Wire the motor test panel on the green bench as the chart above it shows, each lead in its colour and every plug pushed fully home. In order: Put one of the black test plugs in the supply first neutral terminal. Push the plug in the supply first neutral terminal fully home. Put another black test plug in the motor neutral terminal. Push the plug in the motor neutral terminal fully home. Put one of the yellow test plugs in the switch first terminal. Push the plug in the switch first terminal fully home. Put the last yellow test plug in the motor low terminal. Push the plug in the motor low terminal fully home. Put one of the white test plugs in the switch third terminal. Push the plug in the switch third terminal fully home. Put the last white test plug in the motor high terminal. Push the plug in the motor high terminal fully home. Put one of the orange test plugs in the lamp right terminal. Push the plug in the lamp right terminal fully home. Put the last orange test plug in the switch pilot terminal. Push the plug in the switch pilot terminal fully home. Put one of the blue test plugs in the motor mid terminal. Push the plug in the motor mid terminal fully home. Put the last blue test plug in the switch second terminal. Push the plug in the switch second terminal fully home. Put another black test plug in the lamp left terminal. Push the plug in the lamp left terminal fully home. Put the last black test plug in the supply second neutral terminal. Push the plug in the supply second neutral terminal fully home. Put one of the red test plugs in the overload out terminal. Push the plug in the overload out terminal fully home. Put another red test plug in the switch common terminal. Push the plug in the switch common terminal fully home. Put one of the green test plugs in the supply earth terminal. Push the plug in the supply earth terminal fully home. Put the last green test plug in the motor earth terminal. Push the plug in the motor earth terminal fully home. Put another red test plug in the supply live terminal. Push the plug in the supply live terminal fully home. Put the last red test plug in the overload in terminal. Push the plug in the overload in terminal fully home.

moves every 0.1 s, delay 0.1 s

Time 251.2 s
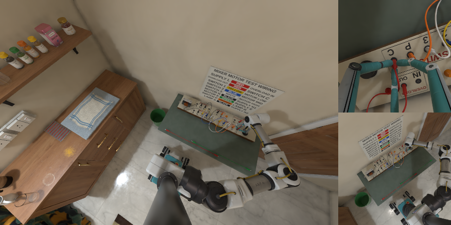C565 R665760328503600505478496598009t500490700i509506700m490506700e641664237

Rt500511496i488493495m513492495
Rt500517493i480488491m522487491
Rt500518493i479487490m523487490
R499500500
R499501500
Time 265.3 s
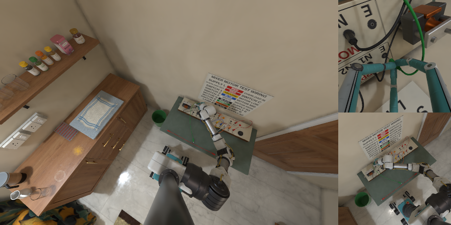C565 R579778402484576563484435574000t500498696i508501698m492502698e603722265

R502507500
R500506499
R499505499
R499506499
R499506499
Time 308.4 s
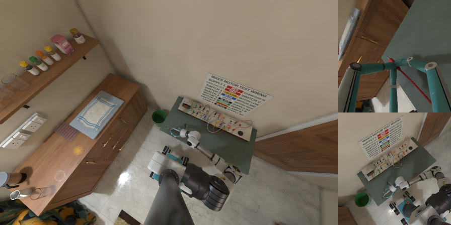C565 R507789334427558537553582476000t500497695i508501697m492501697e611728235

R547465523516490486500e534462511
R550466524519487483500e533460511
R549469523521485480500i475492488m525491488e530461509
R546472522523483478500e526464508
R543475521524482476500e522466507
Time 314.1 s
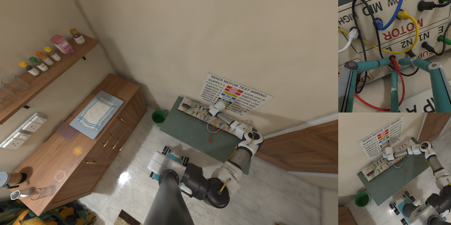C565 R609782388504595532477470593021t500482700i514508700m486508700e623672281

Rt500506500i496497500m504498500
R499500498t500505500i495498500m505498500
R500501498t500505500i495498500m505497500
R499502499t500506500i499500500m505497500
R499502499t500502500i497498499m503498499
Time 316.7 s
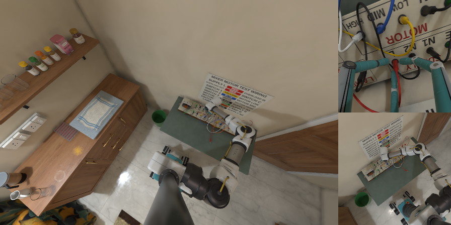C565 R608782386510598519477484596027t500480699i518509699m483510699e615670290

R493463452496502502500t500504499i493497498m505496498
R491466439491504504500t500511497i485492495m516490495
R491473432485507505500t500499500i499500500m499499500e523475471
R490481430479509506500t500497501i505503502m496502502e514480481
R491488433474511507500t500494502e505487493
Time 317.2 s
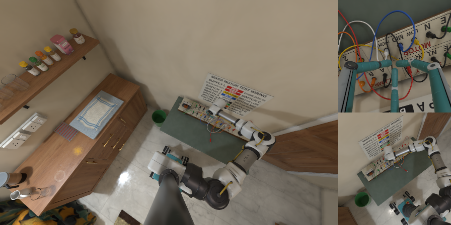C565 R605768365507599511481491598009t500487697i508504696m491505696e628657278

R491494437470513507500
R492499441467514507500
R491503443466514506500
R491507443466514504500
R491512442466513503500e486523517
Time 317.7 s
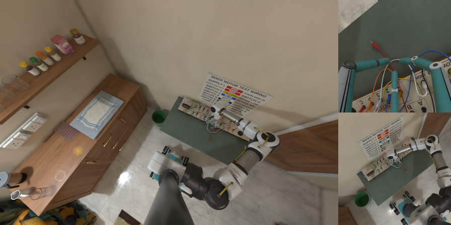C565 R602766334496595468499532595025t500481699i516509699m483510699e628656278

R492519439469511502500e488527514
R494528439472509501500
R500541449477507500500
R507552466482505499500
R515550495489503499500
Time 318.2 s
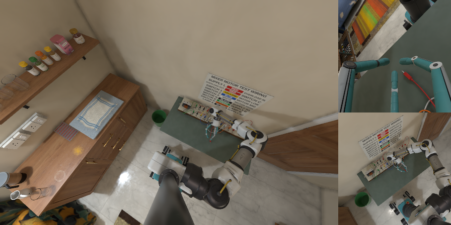C565 R599774306484571431512570570025t500481699i516509699m483510699e623668282

R518539519
R517525530
R514515527
R508506517
R503501508
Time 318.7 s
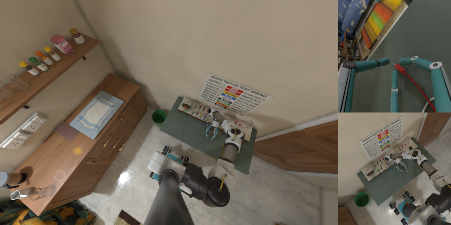C565 R606791310482564425514577562025t500481699i516509699m483510699e606688292

hold
hold
R499499499
hold
hold
Re501509495
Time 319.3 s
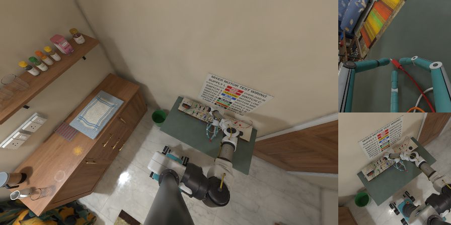C565 R607791312483564425514577563025t500481699i516509699m483510699e603690293

Re502514491
Re502517489
R499498499e500517490
Re497517492
R499503496497497500500
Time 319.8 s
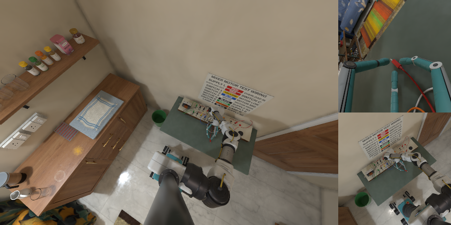C565 R607791312483564425514576563025t500481699i516509699m483510699e605694289

R499508493493494501500
R498511492492493502500
R496510494495495501500e441522521
R496506495t500502499i498499499m502499499e459515512
R497503495t500509497i489494496m511494496
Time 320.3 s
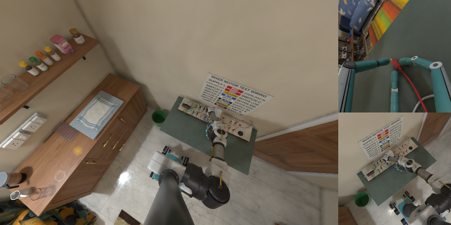C565 R608795310487558420509581557025t500481699i516509699m483510699e589703294

Rt500502499i497498499m503499499
Rt500507498i490494497m510494497
Rt500496503i506504503m495503503
Rt500497502i506504503
Ri509506503m493505503
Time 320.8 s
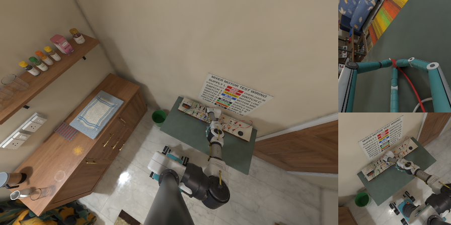C565 R608796309487558420509581557014t500485699i511506698m489506698e584705296

Ri503502501m498502501
Ri501501500
Rt500503500i497499500m503498500
Rt500505500i495497500m505497500
Rt500505500i495497500m505497500
Rt500505500i495497500m505497500
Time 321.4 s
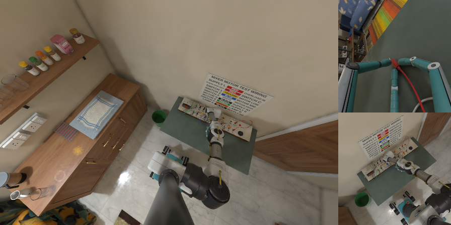C565 R608796310488558420509581557015t500487700i513507700m488507700e584705296

Rt500505500i494497500m505497500
Rt500505500i498500499m501500499
Rt500505500
Rt500505500m501501499
Rt500502499i494497498m506498498
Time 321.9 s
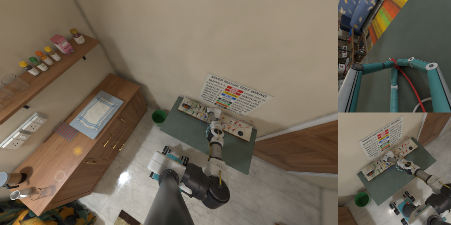C565 R608796310488558420509581557007t500494700i511505700m489505700e584705296

Rt500508496i484492494m516492494
Rt500516492i474486488m526486488
Rt500521490i469484484m531483484
R499497499t500519491m531484484e505498498
R499493499501500499500e530489492
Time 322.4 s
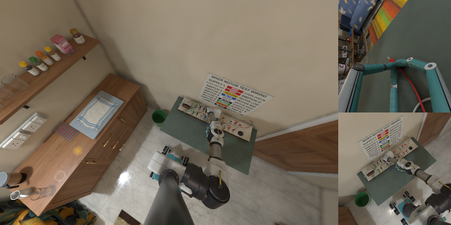C565 R608796310488558420509581557000t500499697i508503699m492503699e584705296

R498488493500500499500e552480484
R497484487e555475481
R501476488502500501500e553470479
R510465495508500502500e556463476
R522456505515500503500e560455468
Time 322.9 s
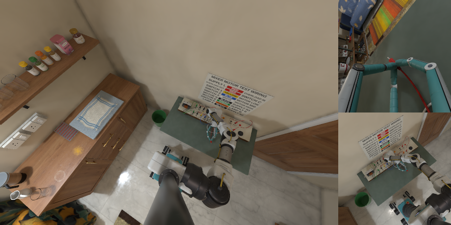C565 R608790307489560421509580559000t500500696i508503699m492503699e603696290

R532453513522499504500e559452461
R538455520528498505500
R540460522533497505500
R538466522536496504500
R536472521539495503500
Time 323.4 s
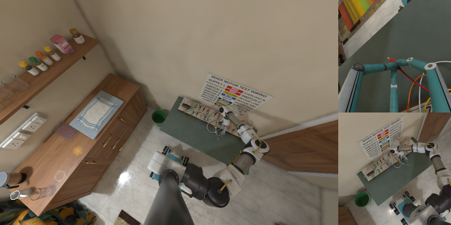C565 R623774316487585449502552586000t500500696i508503699m492503699e629676271

R534476520540494503500
R534479520540494502500
R535482521540494501500
R536485522540494500500
R538489525539495499500
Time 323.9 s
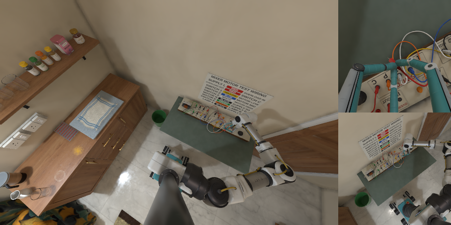C565 R639765330486599505492493599000t500500696i508503699m492503699e642669241

R541493528538495498500
R544499532535496498500
R546507535531496497500
R544517534524498497500
R536528530516499498500
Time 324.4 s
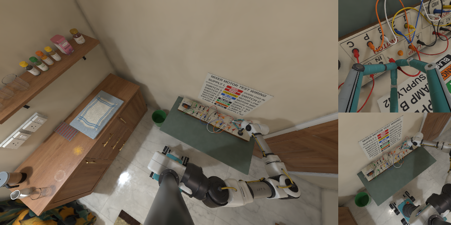C565 R658764348485583554484444582000t500500696i508503699m492503699e643672225

R525532521509500499500
R514531513e492520526
R506522506
hold
hold
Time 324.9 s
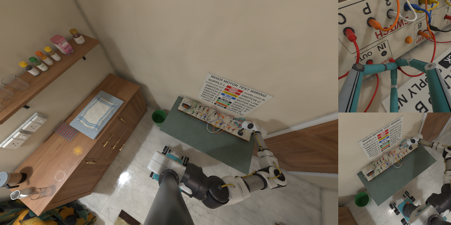C565 R668776356486577563483436575000t500500696i508503699m492503699e640681234

hold
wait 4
R498497500
hold
hold
hold
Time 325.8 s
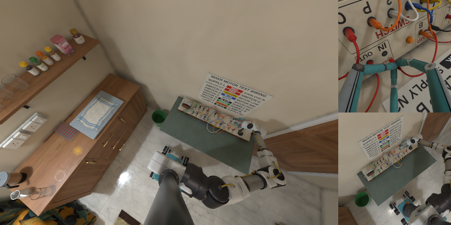C565 R668776356486577562483436575000t500500696i508503699m492503699e640682235

R498504497504500502500
R499509495507500503500
R500511494507500503500
R499507497
R498505499
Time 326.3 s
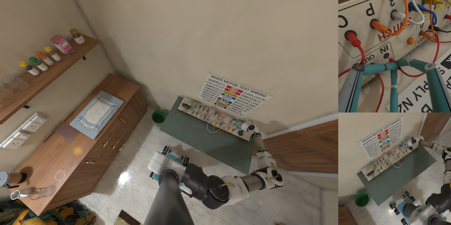C565 R668779355484572567485431571000t500500696i508503699m492503699e639685234

R497505500
R498505499
R498505499
R498505498
R498505498
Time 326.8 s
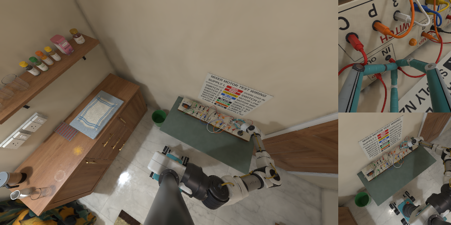C565 R668781355484571568485430570000t500501696i508504699m492504699e639687234

hold
R498504498
hold
hold
R498501498
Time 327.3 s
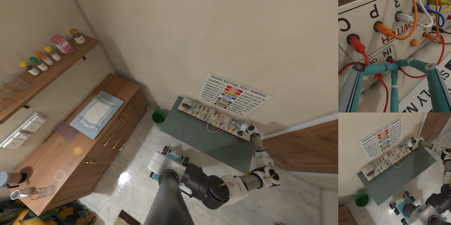C565 R668782355484571568485430570000t500502695i508504699m492504699e638688235

Rt500514493m530483484
R498500499t500507496i478488489m522488489
R498499499t500493502i493497497m507497497
Rt500483504i504504500m495504500
Rt500482504i506506501m494506501
Rt500485503i507506501m493506501
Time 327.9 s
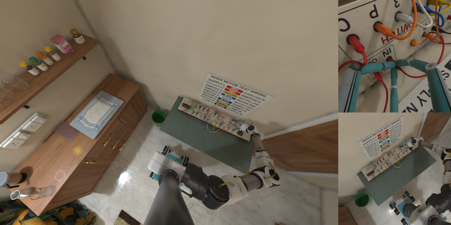C565 R668782355483572568485430570008t500490698i509504698m490505698e638688235

R498498500499500499500t500491502m496503501
R497497502493500497500t500495501i501500500m499500500
R495495504486501494500
R494493507479501491500t500501500
R494492509474502489500e498477540
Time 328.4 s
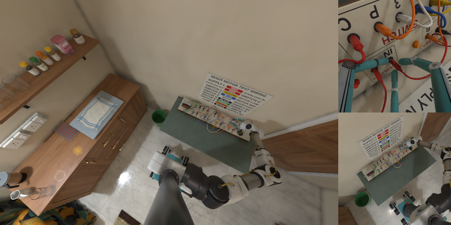C565 R668783355487579560483439577025t500478700i515508699m485509699e638685237

R494492510472502488500t500503499
R496492510471502487500t500503499
R496493508473502488500t500503499
R496494507477502489500t500503500i498499500m502499500
R497496504485501493500t500505500i496498500m504498500
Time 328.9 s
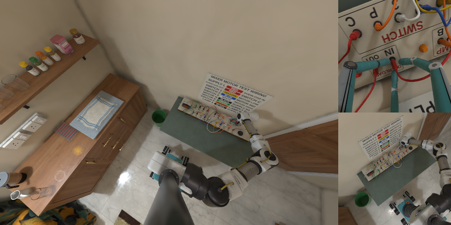C565 R667782357503597523477478595021t500482699i515508699m485508699e635677257

R498498501t500505500i496498500m504498500
R499499499t500505500i496498500m504498500
R499500498t500505500i496498500m504497500
R498501499t500505500i496498500m504497500
R498502499t500501500i499499500m501499500
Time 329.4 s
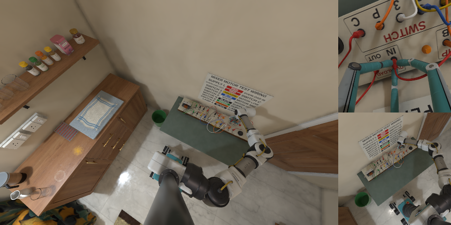C565 R668782357507599514477488597009t500490700i510506700m490506700e632677265

R498503499t500508497i489493495m511494495
R498504499t500516493i479488490m521488490
R498504499t500521490i473484485m528484485
R498505498t500520491i473484486
R498507497m527484486
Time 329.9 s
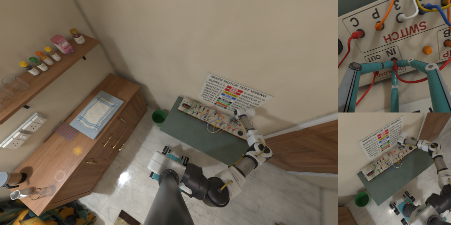C565 R668783357508599514477488597005t500492698i508505699m492505699e632678266

R498509496t500518493i474484487
R498511496m526485487
R498512497
R497514497
R497514497
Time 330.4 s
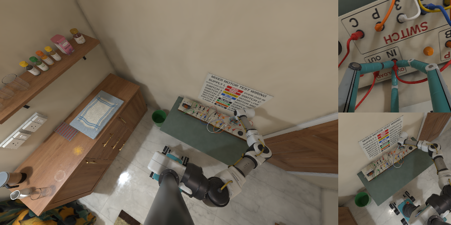C565 R669784357508599514477488597005t500492698i507505699m492505699e632679266

R497511497t500519492
hold
hold
R498504498t500514495i481488491m520488491
R498499499t500505499i493496498m507496498
R498499500t500499500i501500500m499500500
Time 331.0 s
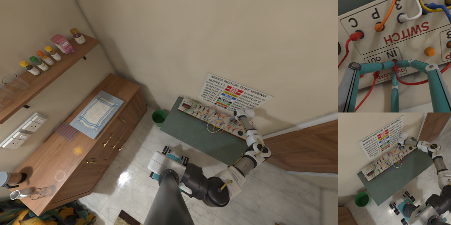C565 R669785357508599515477488597005t500493697i507506698m491506699e632679267

R497497499m500499500
R496490499t500499500m499500500e502493498
R495478498t500499500i501500500e506487493
R489463496t500495500i504502500m497502499e512479486
R481452493t500486500i510505500m491506499e515475477
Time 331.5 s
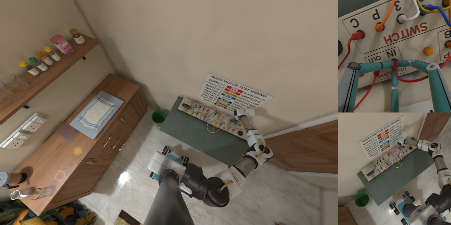C565 R667782356507599514477488597010t500490698i509507699m488507700e632677264

R465444489502499498500t500485502i512506501m488507500e520472467
R451442486505497497500m490505500e520474458
R438447481509493493500t500496501i505502500m496502500e519480450
R431455479513490490500i502501500e515488448
R427466478517487487500t500499500m501499500e511498450
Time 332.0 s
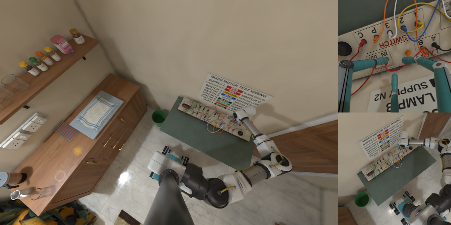C565 R652760352512597520473484595039t500475700i521513700m476514699e641665248

R426473479519485485500e507505455
R426478479518485484500
R428480481517487485500
R433483483514490487500
R441486485510493490500
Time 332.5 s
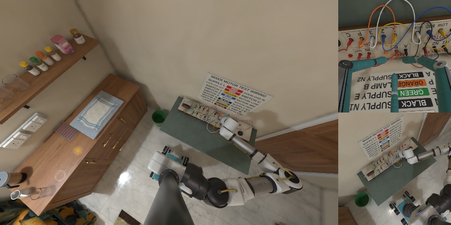C565 R622746345526584548450470581039t500474700i522513699m477513699e644667232

R453490489506495493500
R465493492504497496500
R479496495
R490498497
hold
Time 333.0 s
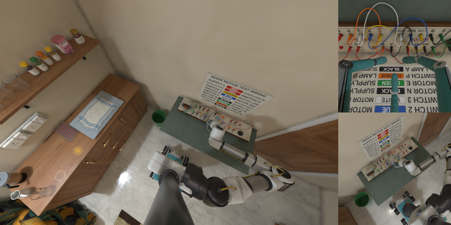C565 R603741341531575558441467573039t500474700i522513699m477513699e643673234

hold
hold
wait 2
R499500500e502495497
Re502495497
hold
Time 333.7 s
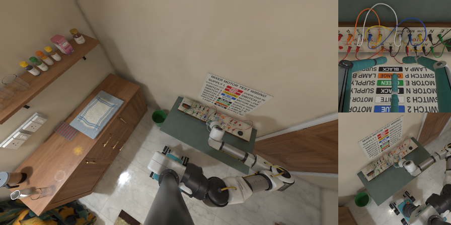C565 R603741341530575558440467573039t500474700i522513699m477513699e643673235

hold
hold
hold
hold
hold
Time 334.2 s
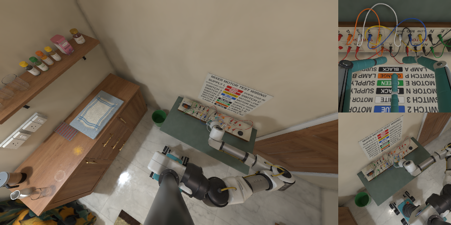C565 R603741341530575558440467573039t500474700i522513699m477513699e643672235

hold
hold
hold
hold
hold
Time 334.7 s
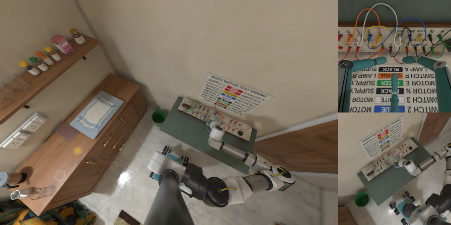C565 R603741341530575558440467573039t500474700i522513699m477513699e643672235

done
